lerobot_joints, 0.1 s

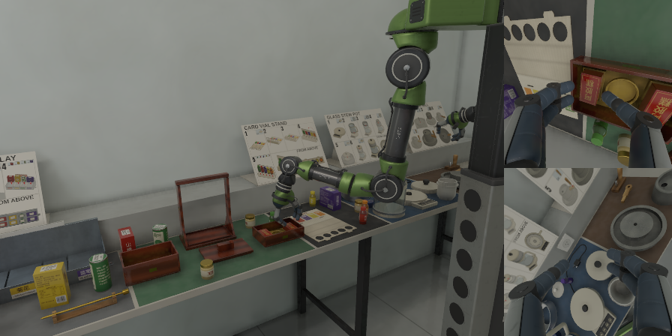R joints 24 5 121 50 -72 99, 609 -339 311, 70 -12 -71, -49 -79 -35, 54, tips 0 -36 145, 12 35 146, -12 35 146. L joints 54 0 102 -13 -85 -124, 333 529 74, 21 -28 -94, -27 91 -33, 40, tips 0 29 145, 12 -28 146, -12 -28 147. Torso joints 705. Base. Camera -921 849 664, 95 -13 -27, -15 -99 -4
{"right_j1.pos": 23.7, "right_j2.pos": 4.5, "right_j3.pos": 121.1, "right_j4.pos": 50.0, "right_j5.pos": -71.6, "right_j6.pos": 98.8, "right_grip.pos": 43, "right_thumb_x.pos": 0.0, "right_thumb_y.pos": -36.3, "right_thumb_z.pos": 145.3, "right_index_x.pos": 11.5, "right_index_y.pos": 35.2, "right_index_z.pos": 146.4, "right_middle_x.pos": -11.5, "right_middle_y.pos": 35.2, "right_middle_z.pos": 146.4, "left_j1.pos": 53.8, "left_j2.pos": -0.2, "left_j3.pos": 102.5, "left_j4.pos": -13.2, "left_j5.pos": -84.9, "left_j6.pos": -124.5, "left_grip.pos": 32, "left_thumb_x.pos": 0.0, "left_thumb_y.pos": 28.9, "left_thumb_z.pos": 145.0, "left_index_x.pos": 11.5, "left_index_y.pos": -27.9, "left_index_z.pos": 146.5, "left_middle_x.pos": -11.5, "left_middle_y.pos": -28.0, "left_middle_z.pos": 146.8, "t1.pos": 704.6, "forward.pos": 0.0, "left.pos": 0.0, "turn_left.pos": 0.0}

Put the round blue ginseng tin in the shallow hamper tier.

{"right_j1.pos": 23.7, "right_j2.pos": 4.5, "right_j3.pos": 121.1, "right_j4.pos": 49.9, "right_j5.pos": -71.7, "right_j6.pos": 98.8, "right_grip.pos": 44, "right_thumb_x.pos": 0.0, "right_thumb_y.pos": -37.0, "right_thumb_z.pos": 145.4, "right_index_x.pos": 11.5, "right_index_y.pos": 35.5, "right_index_z.pos": 146.2, "right_middle_x.pos": -11.5, "right_middle_y.pos": 35.5, "right_middle_z.pos": 146.2, "left_j1.pos": 53.8, "left_j2.pos": -0.6, "left_j3.pos": 104.2, "left_j4.pos": -13.0, "left_j5.pos": -86.1, "left_j6.pos": -123.7, "left_grip.pos": 43, "left_thumb_x.pos": 0.0, "left_thumb_y.pos": 37.9, "left_thumb_z.pos": 145.0, "left_index_x.pos": 11.5, "left_index_y.pos": -36.9, "left_index_z.pos": 146.5, "left_middle_x.pos": -11.5, "left_middle_y.pos": -37.0, "left_middle_z.pos": 146.8, "t1.pos": 704.6, "forward.pos": 0.0, "left.pos": -0.1, "turn_left.pos": 0.0}
